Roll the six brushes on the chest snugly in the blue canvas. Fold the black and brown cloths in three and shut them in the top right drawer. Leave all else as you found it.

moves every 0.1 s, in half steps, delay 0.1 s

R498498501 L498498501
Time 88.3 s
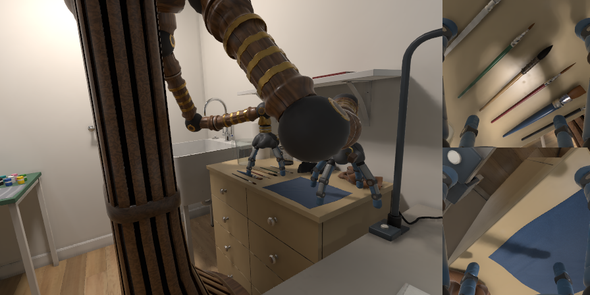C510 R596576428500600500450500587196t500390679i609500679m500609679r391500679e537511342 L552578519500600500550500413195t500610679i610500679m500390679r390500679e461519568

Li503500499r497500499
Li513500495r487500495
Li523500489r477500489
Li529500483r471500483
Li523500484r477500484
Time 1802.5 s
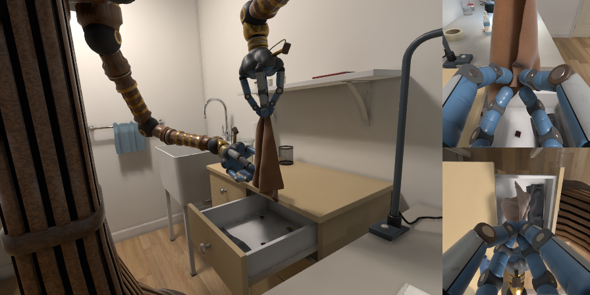C510 R535504423507599488404510526001t500492680i511503683m500512681r489499683e553430331 L527556436549521415446430452019t500519678i521500678m500480678r481500678e403519543

hold
L496500501t500501501i502500501r498500501
L496504501t500505501i505500501m500495501r494500501
L498506501t500510501i508500501m500491501r490500501
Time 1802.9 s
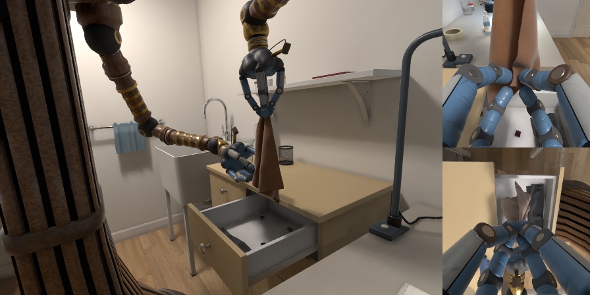C510 R535504423507599488404510526001t500492680i511503683m500512681r489499683e553430331 L527557436548521415446430452025t500522679i524500679m500478679r478500678e402519543

L497506503t500510500i508500501m500490501r490500501
L497506503r493500500
L498506501i503500500
L498506501t500501500
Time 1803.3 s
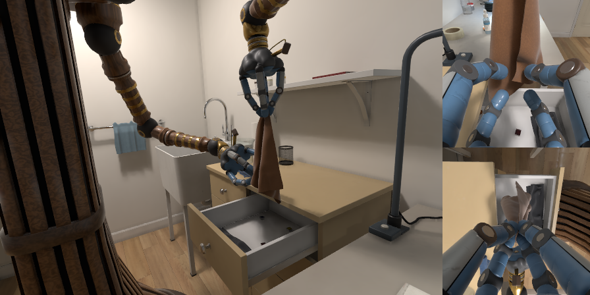C510 R535504423507599488404510526001t500492680i511503683m500512681r489499683e553430331 L527559436549521415446430452041t500530679i530500679m500469679r470500679e402520542

L498504501
hold
hold
hold
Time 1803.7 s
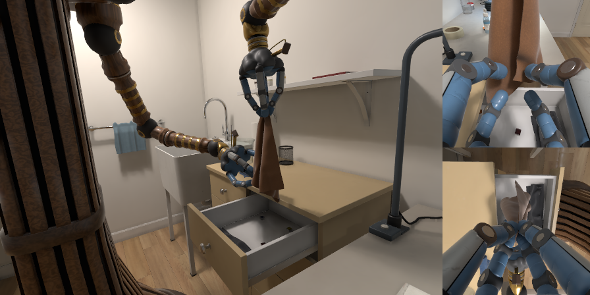C510 R535504423507599488404510526001t500492680i511503683m500512681r489499683e553430331 L527559437549521415446430452042t500530679i531500679m500469679r469500679e402520542

hold
hold
hold
hold
hold
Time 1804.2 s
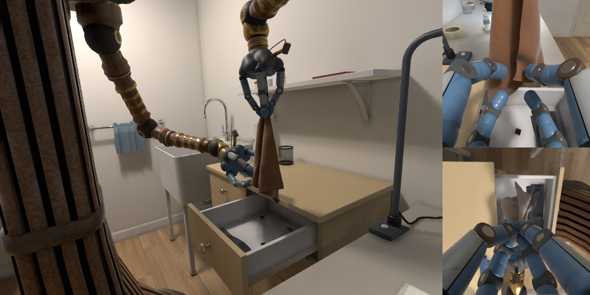C510 R535504423507599488404510526001t500492680i511503683m500512681r489499683e553430331 L527559437548521415446430452042t500530679i531500679m500469679r469500679e402520542

hold
hold
hold
L496496507501504498500t500499500i499500500m500502499
L494494513501508498500m500501499r501500500
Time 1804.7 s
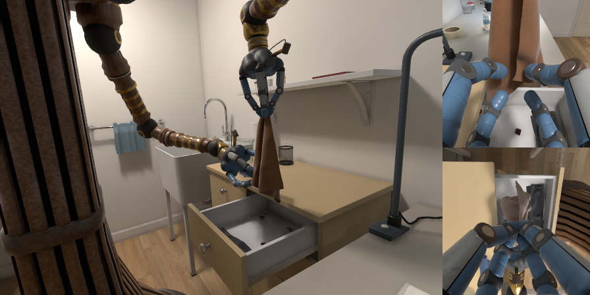C510 R535504423507599488404510526001t500492680i511503683m500512681r489499683e553430331 L527559437548521415446431453041t500530679i531500679m500469679r469500679e402520542

L492494519502510501500
L491492522502514501500
L496490522502518501500
L499490516502520501500
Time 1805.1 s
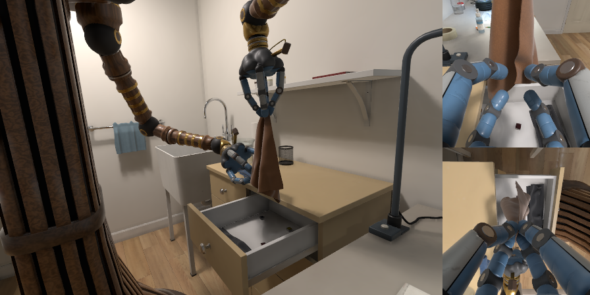C510 R535504423507599488404510526001t500492680i511503683m500512681r489499683e553430331 L525558441539522410441431458040t500530679i530500679m500470678r470500679e405517545

L503490511502522501500
L507488506502524501500
L507488504502524501500
L507490504504524501500
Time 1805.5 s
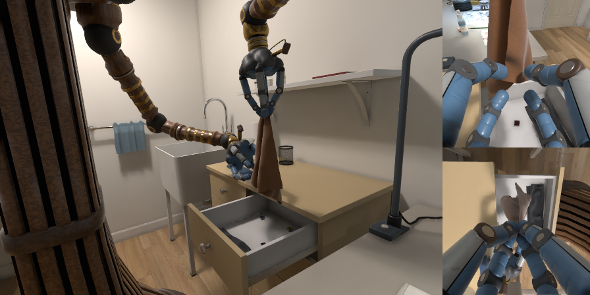C510 R535504423507599488404510526001t500492680i511503683m500512681r489499683e553430331 L526556443522524406435431467040t500530679i530500679m500470678r470500679e416513547

L506490502504524499500
L507488504502524499500
L508490502502522501500
L508490502504522499500
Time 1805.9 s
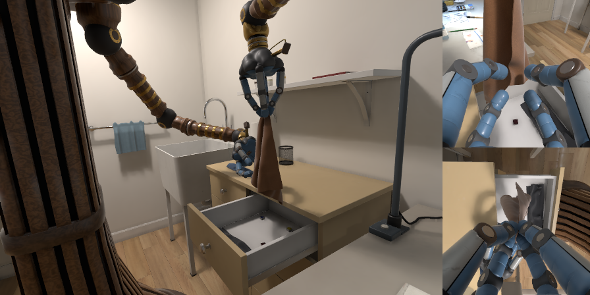C510 R535504423507599488404510526001t500492680i511503683m500512681r489499683e553430331 L528554443503527404430432479040t500530679i530500679m500470678r470500679e430508547

L506490502502524499500
L508490502502524501500
L506492500504524501500
L506492500504524499500
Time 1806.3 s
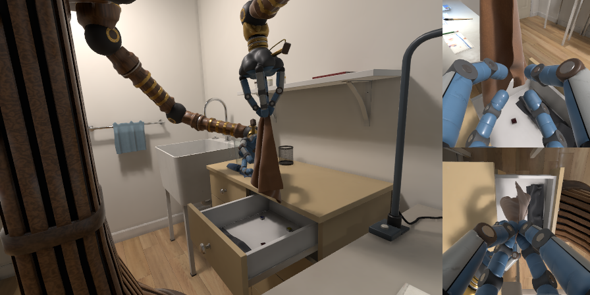C510 R535504423507599488404510526001t500492680i511503683m500512681r489499683e553430331 L529552444485529405427432491040t500530679i530500679m500470678r470500679e444502545

L507492498502522499500
L505494497502520501500
L504494499502518501500
L504494499502514499500
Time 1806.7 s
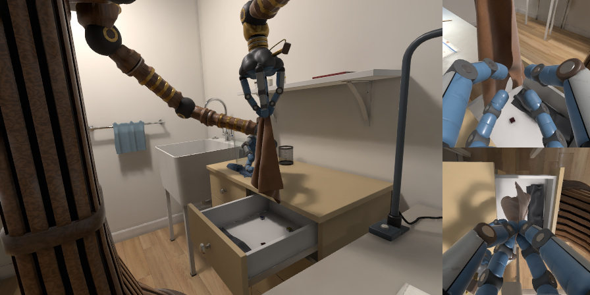C510 R535504423507599488404510526001t500492680i511503683m500512681r489499683e553430331 L531551443473530408426432500040t500530679i530500679m500470678r470500679e456496540

L502496499502512499500
L501496498502508501500
L499498498500504500500
hold
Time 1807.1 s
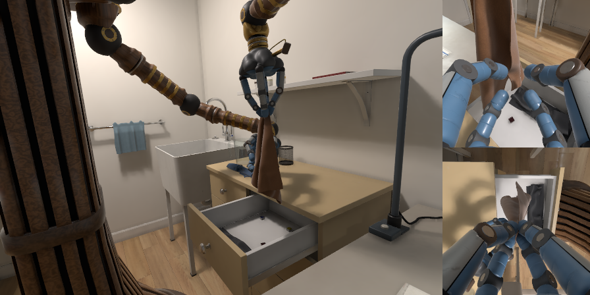C510 R535504423507599488404510526001t500492680i511503683m500512681r489499683e553430331 L532551443467531411426432504040t500530679i530500679m500470678r470500679e461494537

hold
hold
hold
L498498501
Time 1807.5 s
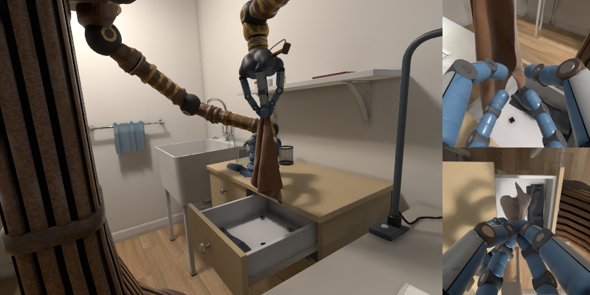C510 R535504423507599488404510526001t500492680i511503683m500512681r489499683e553430331 L532551443467531411426432504040t500530679i530500679m500470678r470500679e461494537

hold
hold
hold
hold
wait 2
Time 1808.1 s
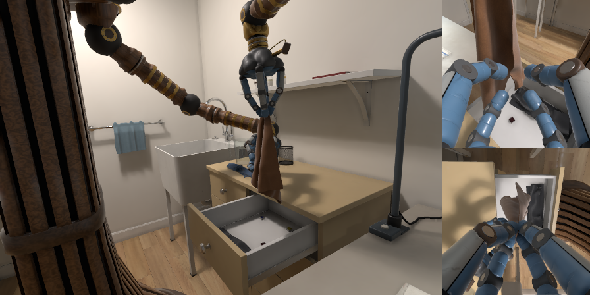C510 R535504423507599488404510526001t500492680i511503683m500512681r489499683e553430331 L532551443467531411426432504040t500530679i530500679m500470678r470500679e461494537

hold
hold
hold
hold
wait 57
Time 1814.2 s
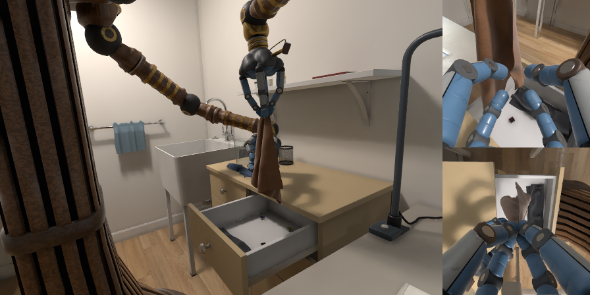C510 R535504423507599488404510526001t500492680i511503683m500512681r489499683e553430331 L532551443467531411426432504040t500530679i530500679m500470678r470500679e461494537

hold
hold
hold
hold
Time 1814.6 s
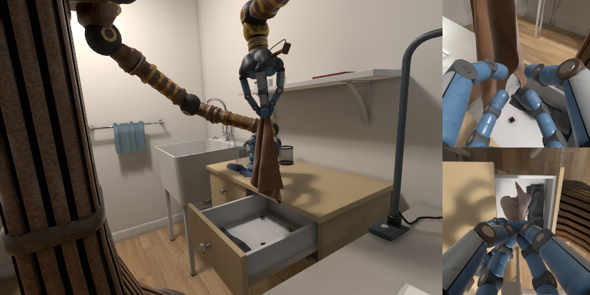C510 R535504423507599488404510526001t500492680i511503683m500512681r489499683e553430331 L532551443467531411426432504040t500530679i530500679m500470678r470500679e461494537

hold
hold
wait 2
L494500498
L493502496502502499500
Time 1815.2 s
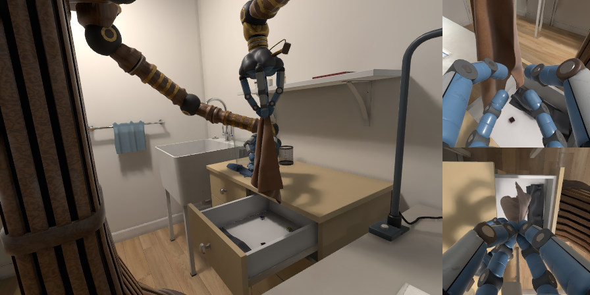C510 R535504423507599488404510526001t500492680i511503683m500512681r489499683e553430331 L532551443467531411426432504040t500530679i530500679m500470678r470500679e461494537

L492504491502504499500
L493504490
L493506490502504501500
L492506491502504499500
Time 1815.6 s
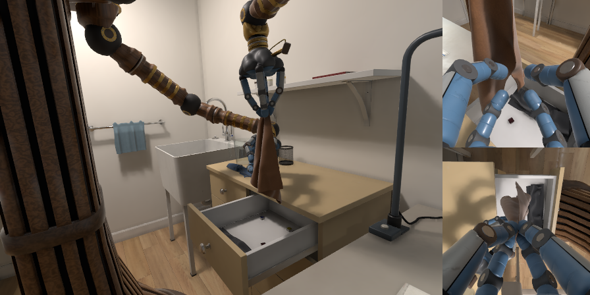C510 R535504423507599488404510526001t500492680i511503683m500512681r489499683e553430331 L530553441465532412426433505040t500530679i530500679m500470678r470500679e462494535

L491504489501504498500
L491504489501504498500
L491506489502504499500
L490506491
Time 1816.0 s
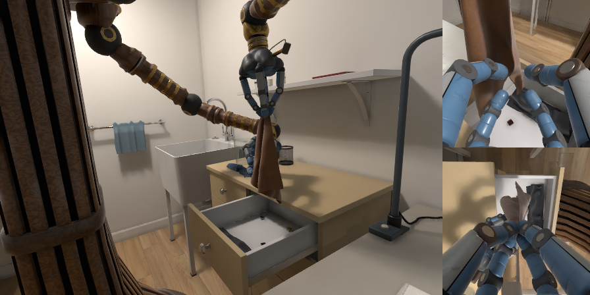C510 R535504423507599488404510526001t500492680i511503683m500512681r489499683e553430331 L529554439463533413426433506040t500530679i530500679m500470678r470500679e463494533

L492504493502502501500
L495502494
L497500497501502498500
hold
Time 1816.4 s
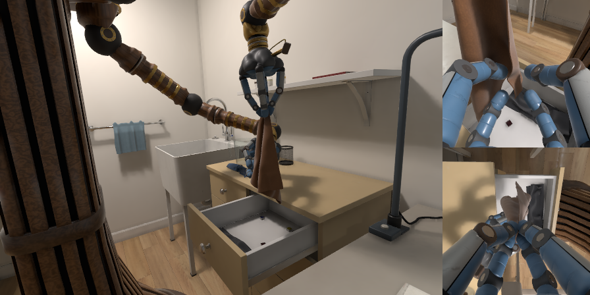C510 R535504423507599488404510526001t500492680i511503683m500512681r489499683e553430331 L528555437461534414426433507040t500530679i530500679m500470678r470500679e464494532

hold
hold
Lt500495500i495500500m500504500r504500500
hold
Lt500495500i495500500m500504500r505500500
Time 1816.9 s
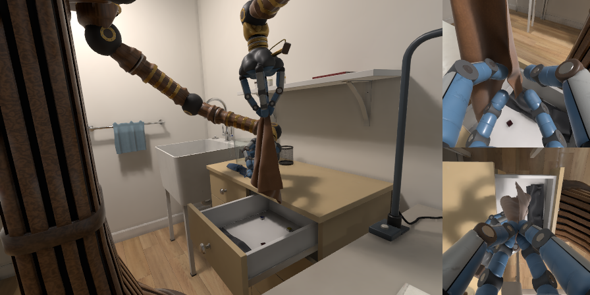C510 R535504423507599488404510526001t500492680i511503683m500512681r489499683e553430331 L528555437461534414426433507032t500525679i526500679m500473679r473500679e464494533

Lt500495500i494500500m500504500r505500500
Lt500495500i495500500m500504500r505500500
Lt500495500i494500500m500504500r505500500
Lt500495500i494500500m500505500r505500500
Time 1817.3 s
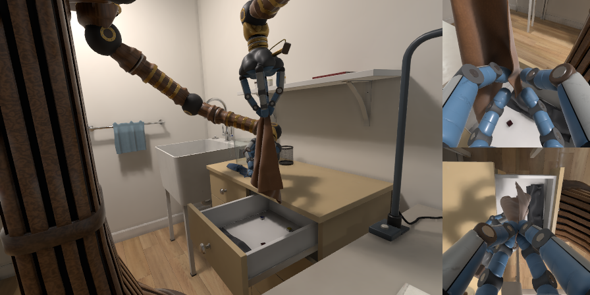C510 R535504423507599488404510526001t500492680i511503683m500512681r489499683e553430331 L528555437461534415426433507022t500519679i520500679m500477679r479500679e464494533

Lt500495500i494500500m500505500r505500500
Lt500494500i494500499m500505500r505500500
Lt500494500i494500499m500505500r505500500
Lt500494500i494500500m500505500r505500500
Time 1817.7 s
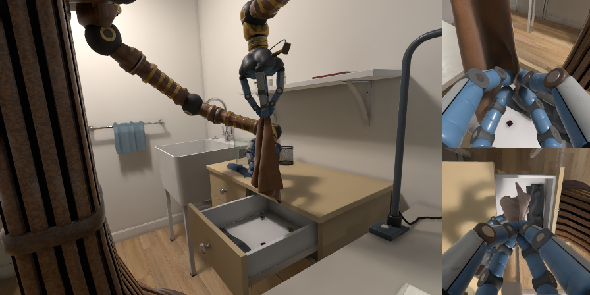C510 R535504423507599488404510526001t500492680i511503683m500512681r489499683e553430331 L528555437461534414426433507012t500514680i515499679m500482679r484500679e464494533

Lt500494500i494501500m500505500r506500500
Lt500493499i493501499m500505500r506500500
Lt500491499i496502498m500506500r507500499
Lt500491499m499507499r508500500
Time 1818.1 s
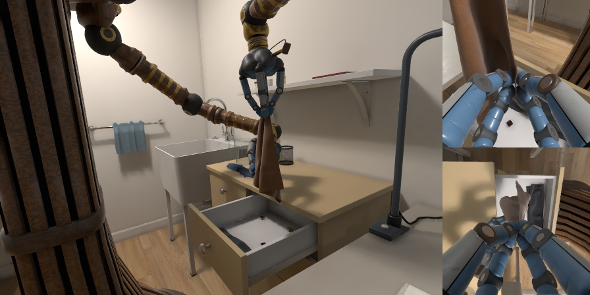C510 R535504423507599488404510526001t500492680i511503683m500512681r489499683e553430331 L528555437461534414426433507005t500510682i514497682m501486681r487500681e464494533

Lt500496497m499509498r510500500
Lm499511499r511500498
Lt500489495i490503495m499510494r511499493
Lt500482493i483502491m499516489r519499488
